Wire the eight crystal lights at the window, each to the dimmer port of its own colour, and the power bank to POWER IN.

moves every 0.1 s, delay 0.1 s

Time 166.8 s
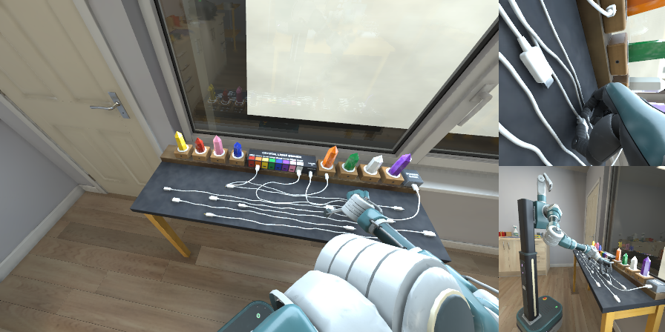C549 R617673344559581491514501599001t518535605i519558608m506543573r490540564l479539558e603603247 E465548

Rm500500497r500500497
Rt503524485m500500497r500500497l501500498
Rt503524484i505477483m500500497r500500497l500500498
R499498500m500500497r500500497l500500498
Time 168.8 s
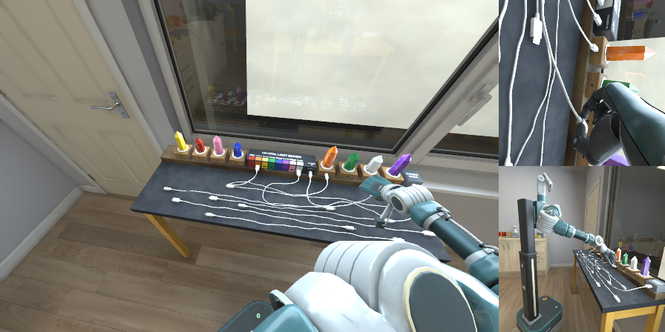C549 R625652351555577532436514575001t518535607i519557609m506545563r490542556l478542551e612583241 E465548

R511499509496481497500e501504516
R510499509496480498500e498512515
R509499508497480498500e495520516
R508499508497480498500e493522518
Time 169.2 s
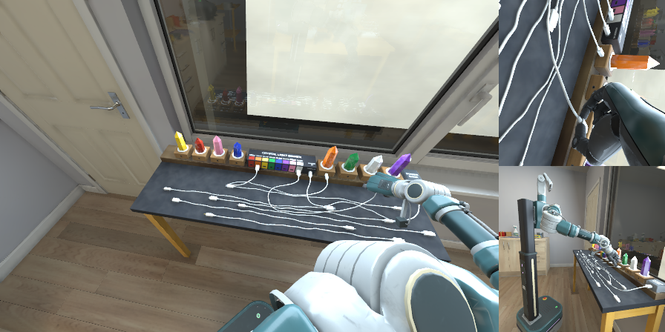C549 R630651355546577543418519554001t518535607i519557609m506545563r490542556l478542551e612586246 E465548

R507500507497480498500e493521522
R506500507496480498500e494517526
R506499507496480497500e495512528
R505499508497482497500
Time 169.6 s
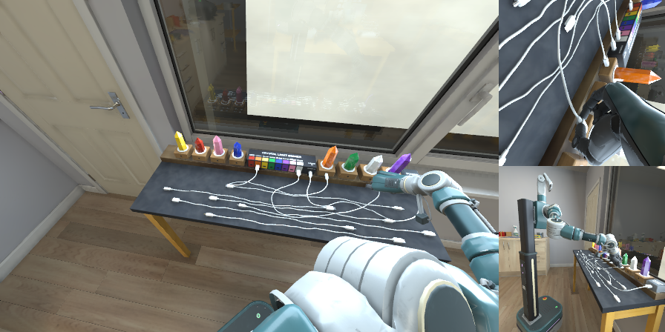C549 R632651358536578551408522532001t518535607i519557609m506545563r490542556l478542551e609593254 E465548

R504499510498488498500
R503499512499494499500
R502499509
hold
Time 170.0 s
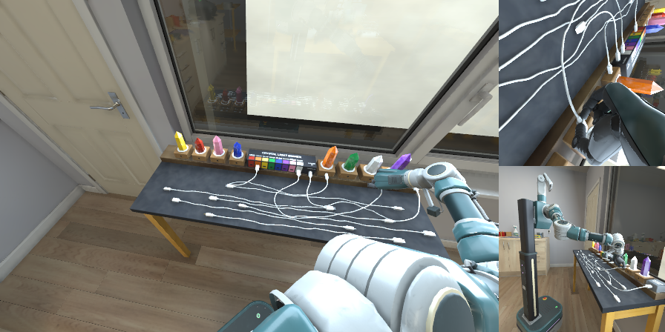C549 R634651362530578555405524517001t518535607i519557609m506545563r490542556l478542551e609593262 E465548

R499500499499500500500
hold
hold
R497505501500499500500
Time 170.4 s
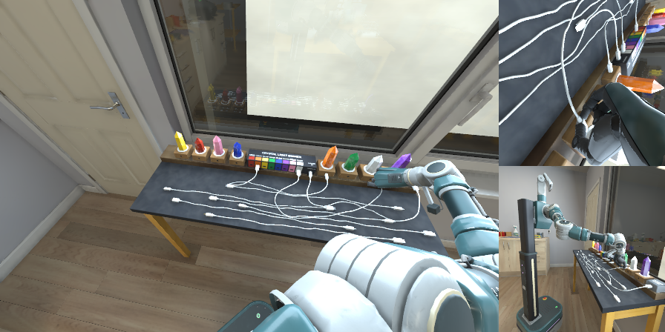C549 R634651362529579554404524517001t518535607i519557609m506545563r490542556l478542551e609593262 E465548

R497512503501498500500
R496516505501497500500
R496516505
R496513504500498499500
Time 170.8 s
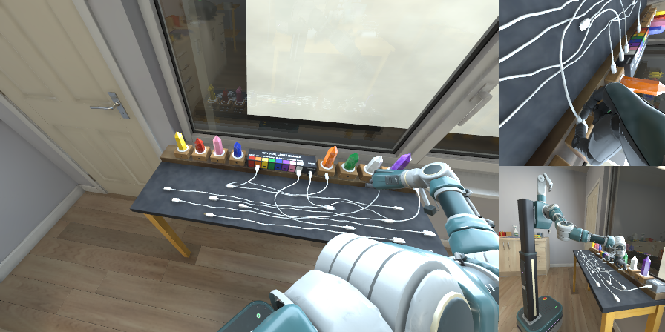C549 R633656364528578556404524514001t518535607i519557609m506545563r490542556l478542551e607595265 E465548

R497511502500498499500
R498505502
R499502503
R499499503
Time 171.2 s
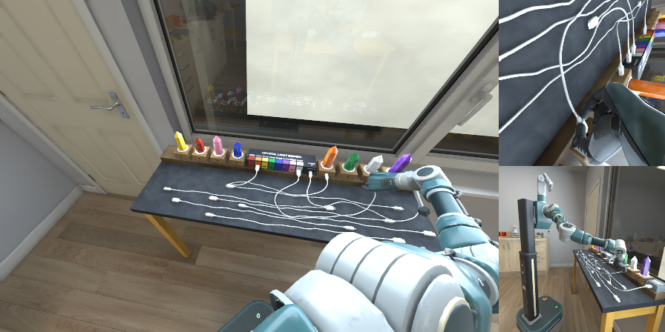C549 R632660365527578556404525512001t518535607i519557609m506545563r490542556l478542551e606597268 E465548

R499499502
R499499502
R499499502
R499499503
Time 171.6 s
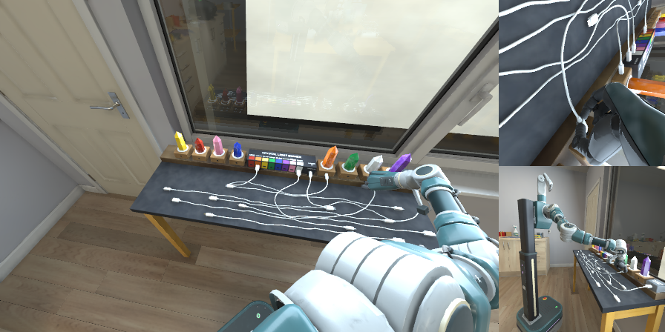C549 R633660366527578556404525512001t518535607i519557609m506545563r490542556l478542551e606596269 E465548

R499499502
hold
hold
R499499502t504527480i506474478r500501500
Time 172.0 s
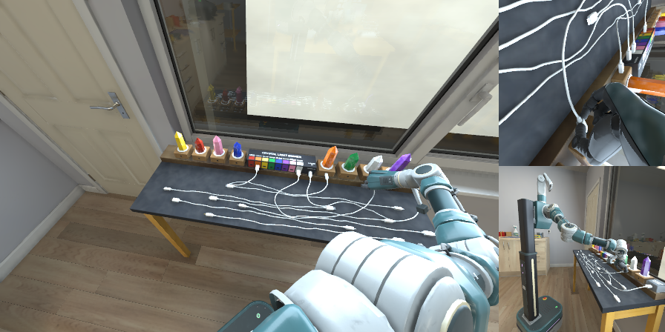C549 R633660367527578556404525512001t518535607i519557609m506545563r490542556l478542551e606596270 E465548

R499498503500499500500t504528479i506473477
R499498504
R499497506500499500500
R499497507500499500500
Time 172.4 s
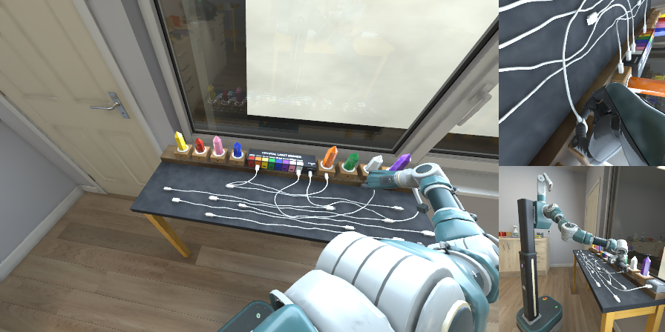C549 R633660368526578556404524511001t518536606i519558609m506545563r490543556l478542551e606596272 E465548

R499497508
R499499508500499500500
R498498509
R498498510500498499500
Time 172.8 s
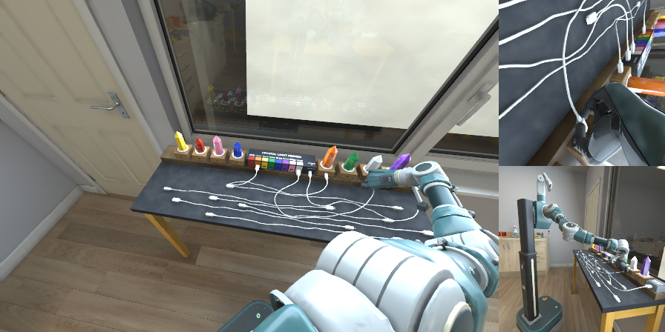C549 R633660370525579556403524510001t519536606i519558609m506545563r490543556l478542551e605596275 E465548

R499498507
R498498505
hold
hold
R498499502t500516491i503484490
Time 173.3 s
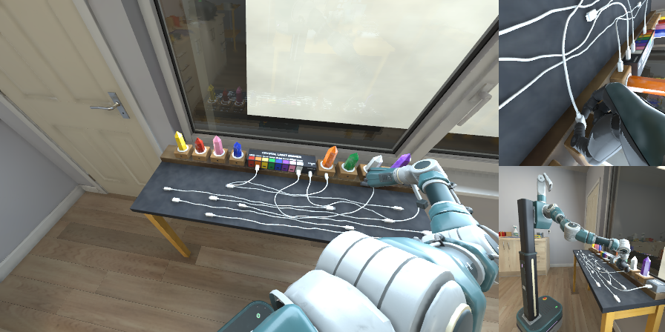C549 R633660370525579556403525509001t520535607i519557609m506545563r490543556l478542551e605595276 E465548

R498499501t499500500i500499500
R498499499t500499500i500501500
R498499498t500498500i500502500
R498500494500501501500t500498500i500502500
R497501489501503501500t500497500i500503500
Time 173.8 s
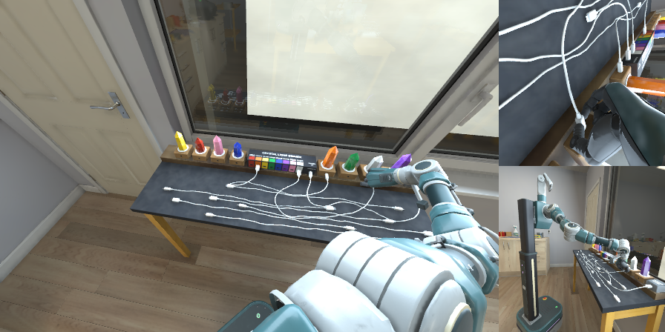C549 R633660368525579556403524509005t520533607i519560609m506545563r490543556l478542551e605596273 E465548

R497502486501504501500t499495500i499505499m500499504r500498503l501498502
R497501487501505500500t498498500m500498507r500497504l500499502
R498500492501504500500m500498507r500498506l501498506
Rm500500506l500500504
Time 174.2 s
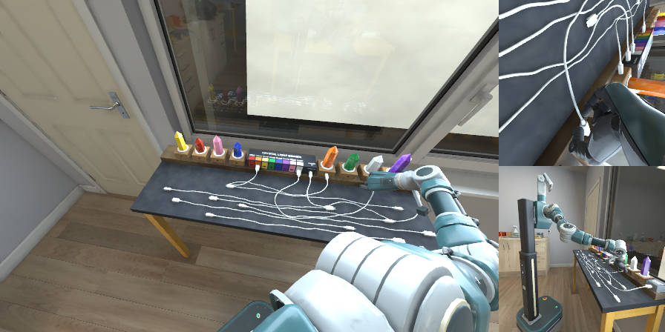C549 R632661365528578556404523515009t518530607i518564608m506543570r490540561l479540555e606598267 E465548

Rm500500505l500499502
Ri500499500r500500502l500500502
Rr500500502
Rt500505500i501495500r500500503l501499503
R498500499i501495500
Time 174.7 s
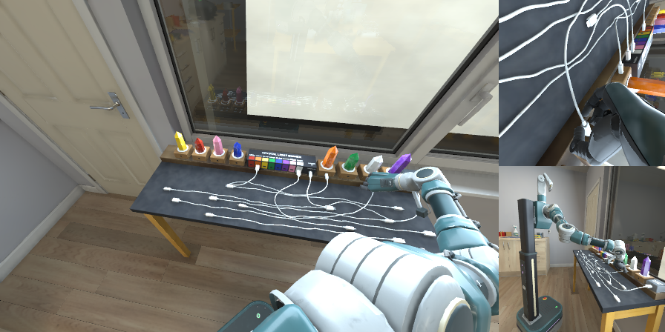C549 R632661365528578556404523515008t518530607i518564608m506543574r490540564l478540558e606598266 E465548

Ri501494500
hold
R500500501
R502500502t500502500
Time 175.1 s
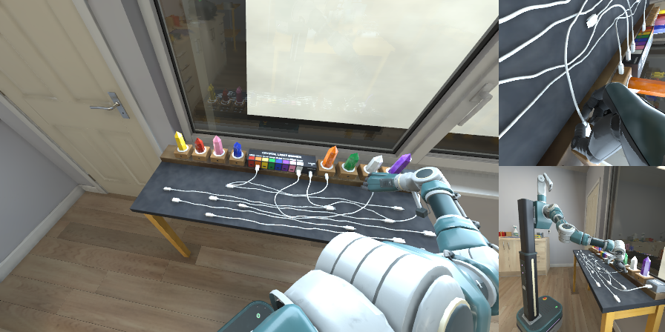C549 R632661365528578556404523515000t518535607i519557608m506543574r490540566l479539560e606598267 E465548

R502499504t500499499i500498499
R500498505t500504497i501494497m500500499r500500499l500501499
R499497506t501509494i502489494m500500497r500500497l500500497
R499497508t501513492i502488493l501500497
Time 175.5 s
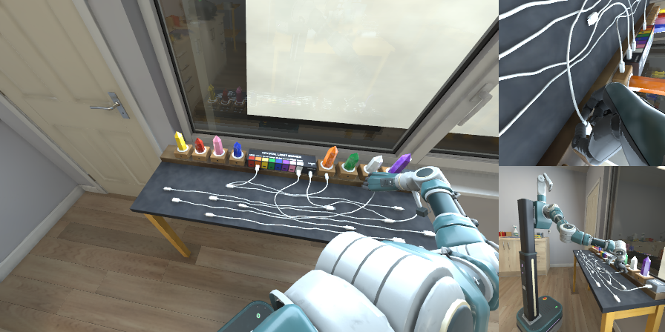C549 R633661366528578556404523515000t518535606i519554606m506543573r490540565l479539559e605598269 E465548

Rt501513493i501490495m500500497r500500497l501501497
R498498506t500508497i500494499m500500497r500500497l501501497
Rt500504499i500497500m500500497
Rt499501500i499500501m500500497r500500497l500500498
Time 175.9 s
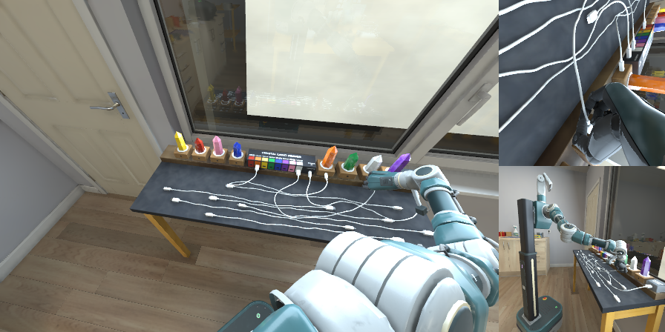C549 R633661367528578556404523515000t519539604i521550605m507543568r490540561l479540555e605597271 E465548

Rt499501500i499499501m500500497r500501498
Rt499501501i499500502m500501498l500501499
R496498508t499500501
R495498510i499501502m500500501r499501501l500500501
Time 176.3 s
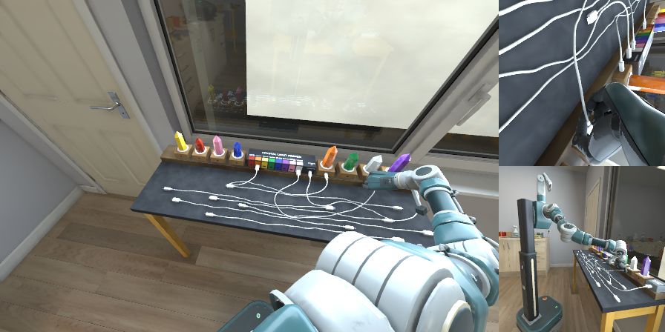C549 R633661367528578556404523515000t518538605i520550605m507544566r490541559l479540553e605598271 E465548

R495498512t499500501m500500503
R497497513i499502502m500500503r500500502l500499502
R498498508m500500504r500499502l500499502
R498496508t499501500r500499502l501500502
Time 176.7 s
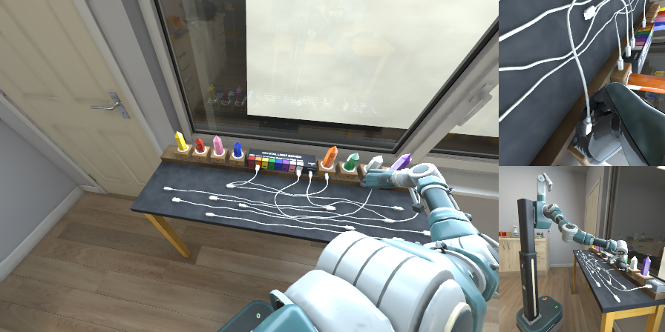C549 R632661369528578556404523515000t519536606i519552608m507544567r490541561l478540555e605597272 E465548

Rm500500504r500500502l501500502
Rr500500502
hold
Rm500500503l500500501
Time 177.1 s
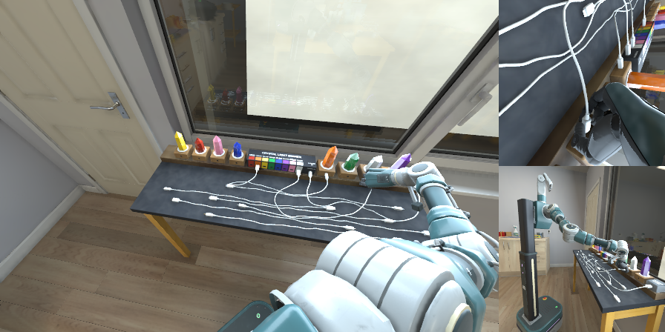C549 R632661370528578556404523515000t519536607i519554609m507544570r490541563l479539557e604597273 E465548

Rr500500501
R499497504t499508496i501492496m500500502
R499498505500499500500t500512493i503489493m499500500r500500499l500500499
R500498506t500512493i503488492m500500499r500500497l500500498
R500498506500498500500t500512493
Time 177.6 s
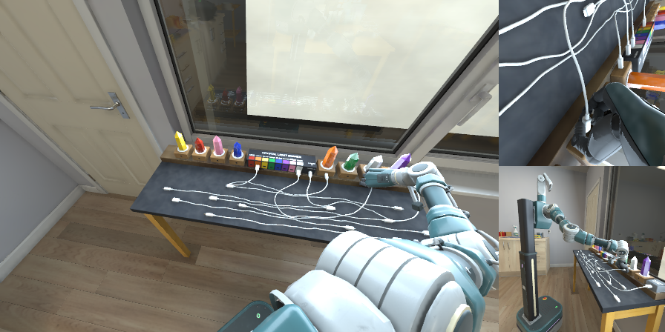C549 R633661371527579555404523514000t520538606i519552607m506543568r490541562l478539556e604597275 E465548

R500498506t499512493i502489493l500501498
Rt499512494m500501500r500501499
Rt499512493i502488492r500501499
hold
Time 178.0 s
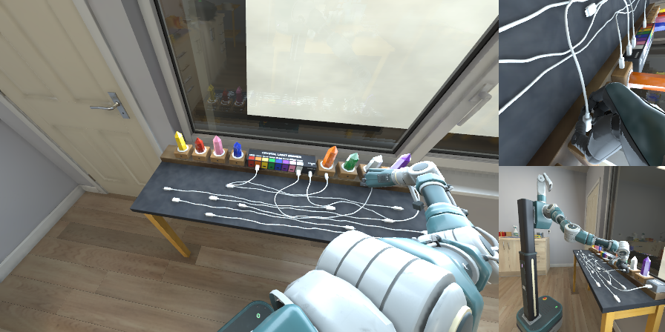C549 R633662371526579556404523513000t520539605i520551607m506545567r490541560l478540555e604597276 E465548

Rt499513493i502487491r500500499
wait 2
R497488501t499507497i501493496m500499500e504493499
R496480496t500500499i501500500m500500501
R494474485t500499499i500500499
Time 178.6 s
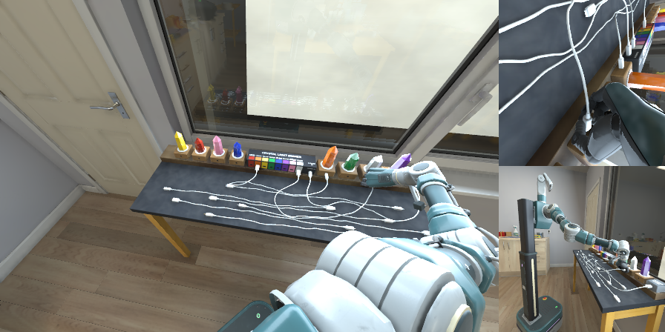C549 R632658369526579556404523513000t521537606i520554610m506545566r490541560l478540555e605595272 E465548

R492473474t500499499i500500498m500500501
R492478465t500498500i500501499
R493483465t500496500i500504500r500500501
R494486470t499491502i499512500m500499503r500500502l500500502e496509470
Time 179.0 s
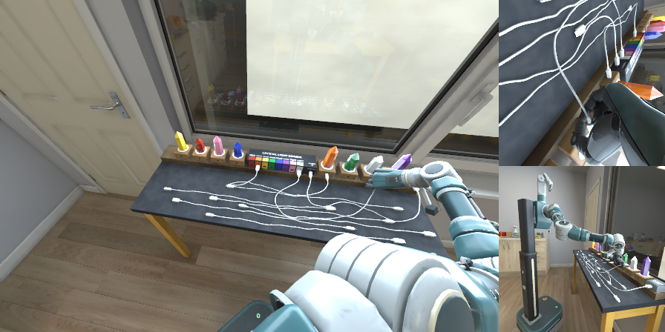C549 R630650357527578556404524513000t520535605i520555607m506545567r490541561l478540555e609594258 E465548

R494488475t498492502i498511500m500499505r500500503l501499503e492514477
R494491481t498496501m500499505r500500503e492514484
R496493485500500500500m500500504l501499503e495508489
R497496491t499500500r500500502l500500502
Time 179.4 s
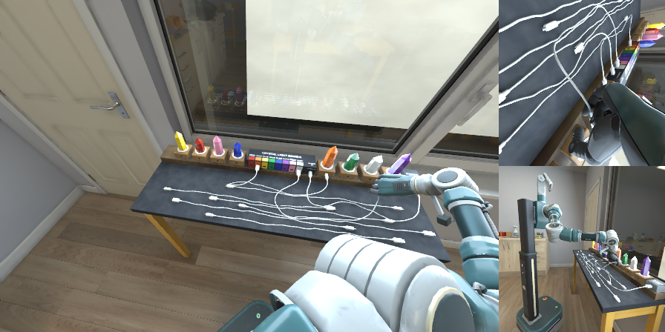C549 R629646349527578556404523513010t518529606i518565608m506543573r490541564l479539559e606598249 E465548

hold
Rr500499501
Rr500499501
hold
hold
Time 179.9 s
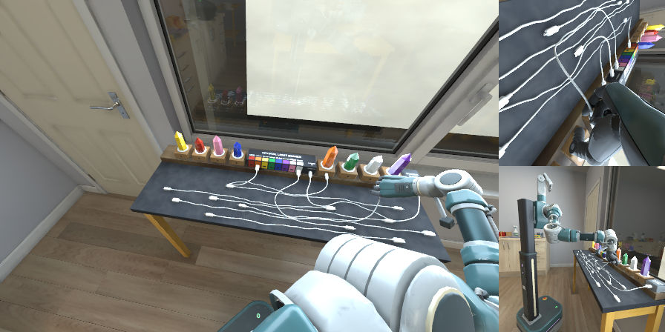C549 R629646349527578556404523513010t518529607i518565608m506544574r490540566l479539559e606599248 E465548

R499507501
R500515502
R500521503
R500522503
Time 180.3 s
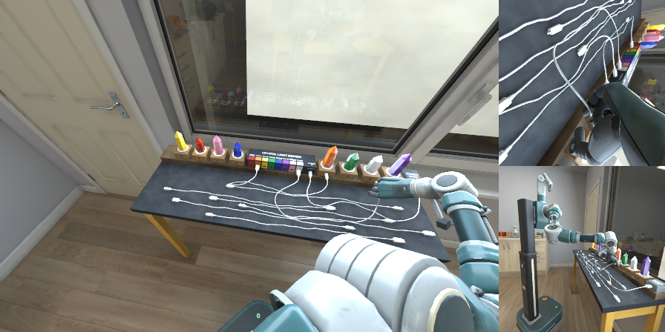C549 R629651350527578556404523513010t518529607i518565608m506544574r490540566l479539559e605600249 E465548

R500524503
R500524502
R500523503
R500522502
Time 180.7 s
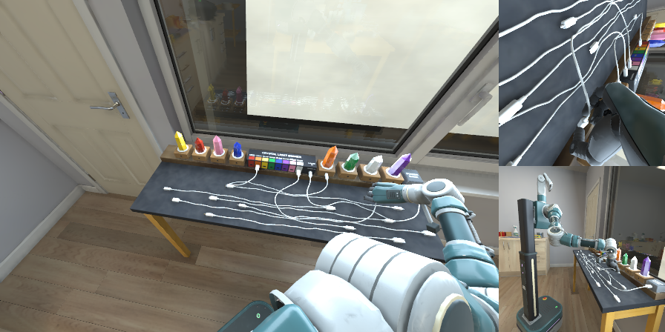C549 R630661351526578556404523513010t518529607i518565608m506544574r490540566l479539559e603604253 E465548

R500519502
R500515501
R500508501
hold
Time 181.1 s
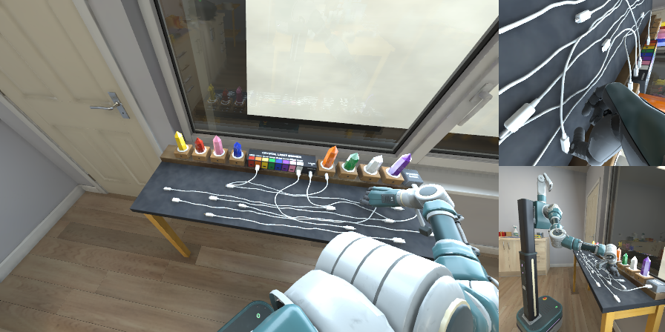C549 R630668352526578556404523513010t518529607i518565608m506544574r490540566l479539559e601606255 E465548

hold
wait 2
R501491501
R504484502500501501500t500503499i500497499
R508484505501506504500t500501500i500499500
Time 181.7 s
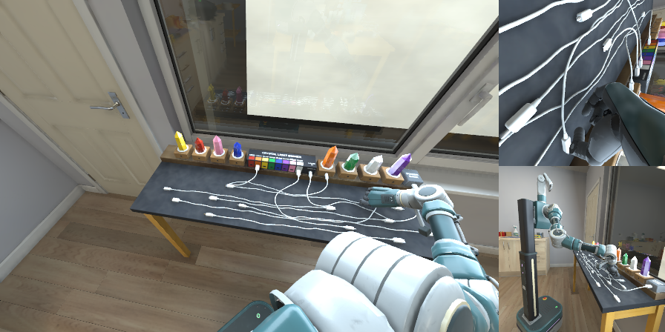C549 R631666352527578556404523513010t518529607i518565607m506544574r490540566l479539559e602605255 E465548

R512492506502512508500t500504499i500497499m500500499
R514498507503515510500t500499500i500500501m500500501
R513500507504515510500t500499500m500500501
R511501506503515509500
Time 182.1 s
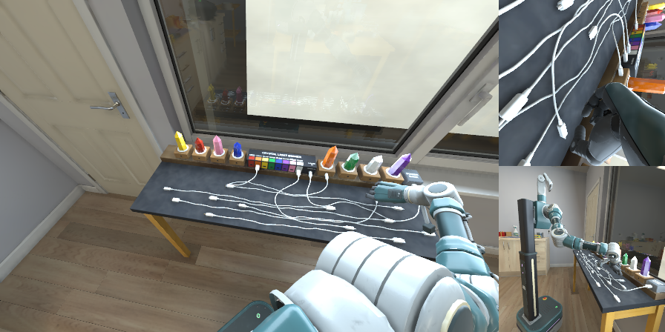C549 R637663355526580554406510531008t518530606i518563608m506543574r490540566l479539559e601606259 E465548

R509503505503514509500
R505507502502510507500
R501510501502506504500
R499507500501503501500
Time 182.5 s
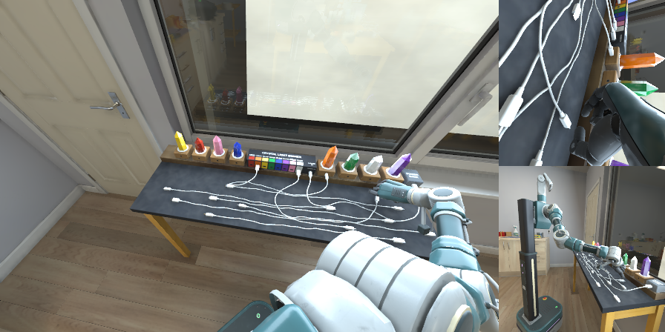C549 R640666356526581553411499545009t518530606i518564608m506543575r490540566l479539559e599608261 E465548

hold
hold
hold
R498501499500501500500
R498503498
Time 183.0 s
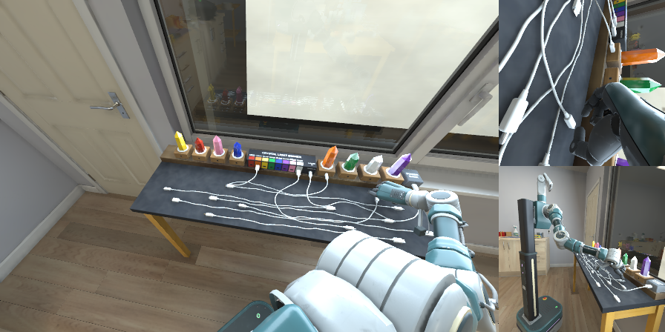C549 R640667356526581553411499546009t518530606i518564608m506543575r490540566l479539559e599609261 E465548

R498505498500501500500
R498505498500501500500
R498505499500502500500
R498505499500502500500
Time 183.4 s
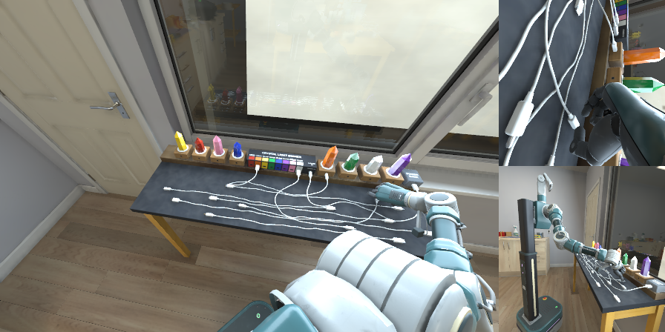C549 R639669356527581552412499548009t518530606i518564608m506543575r490540566l479539559e598610261 E465548

R498505500500502500500
R498505499
R498505499500501501500
R499505499
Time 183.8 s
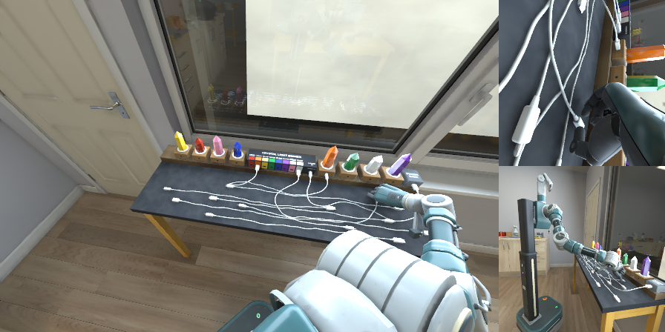C549 R639671356528581551413498550009t518530606i518564608m506543575r490540566l479539559e597611261 E465548

R499504500500501500500
R498504500
R498505500
R499499500
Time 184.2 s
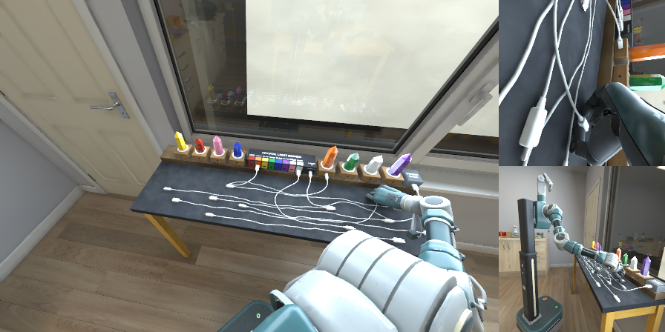C549 R639673356528581552414498551008t518530606i518563607m506543575r490540566l479539559e597612262 E465548

R499499499i500501501
Ri500502501
hold
hold
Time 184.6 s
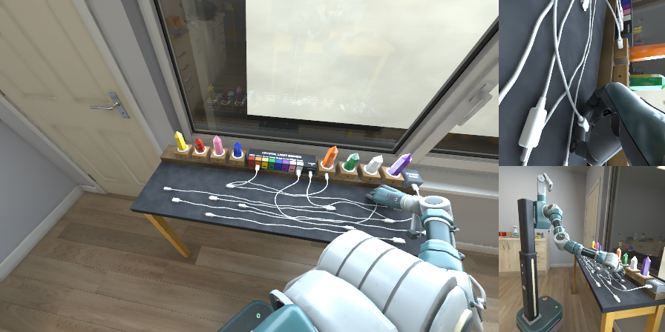C549 R639672356528581551414498551009t518530606i518564608m506544575r490540566l479539559e597611262 E465548

Ri499501500
Rt500501500i500499500
R499499500t500505500i500495500
R499498501
R500498501i501495500
R499498501i501495500
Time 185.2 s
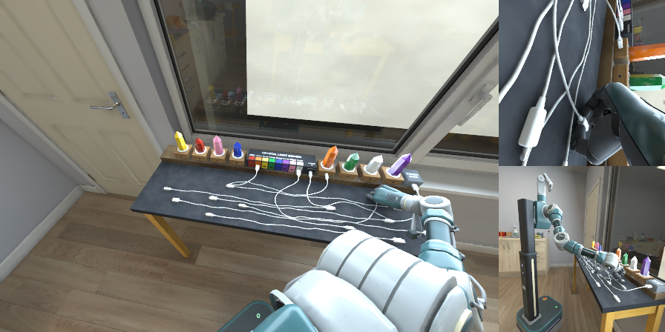C549 R640672356528581551414498551002t518534606i518560608m506544575r490540566l479539559e597611262 E465548

Rt500498499i500499499
Rt501508495i502491494m500500498r500500499l500500499
Rt502517490i503484489m500500497r500500497l500500497
Rt503521487i504481486m500500497l501500497
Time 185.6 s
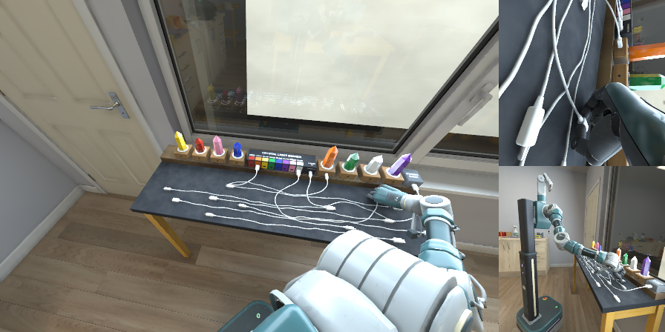C549 R640672356528581551414498551001t518535605i519558607m506544573r490540564l478540558e597611262 E465548

Rm500500497r500500497
Rt503522486i504478485m500500497r500500497l501501498
Rm500500497l500500498
Rm500500497r500500497l500500498
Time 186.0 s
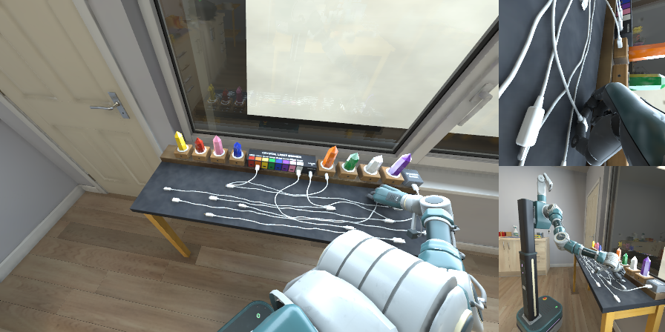C549 R640672356528581551414498551000t519535606i519558608m507544569r491540561l479540555e597611262 E465548

R499492500i505478484m500500497l500500498
R499481500m500500497r500501497l500501498
R499470500500495497500
R498464500499489492500t502522484m500500497l500501498
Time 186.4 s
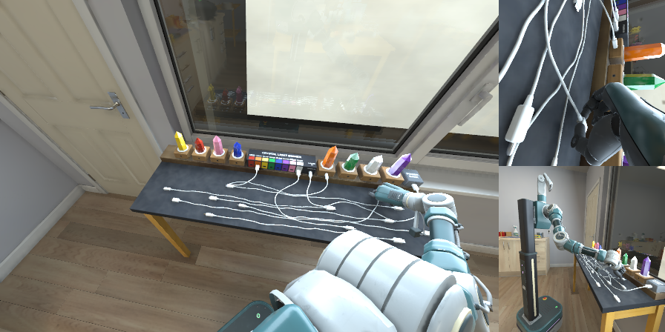C549 R640664356528581552412500547001t519535607i518557608m507544565r491541558l479541553e598609260 E465548

R495462501499485489500m500501498r499501499
R490464503499483488500
R485474506499483488500
R481485510499483488500m500501499r500501499l500501499
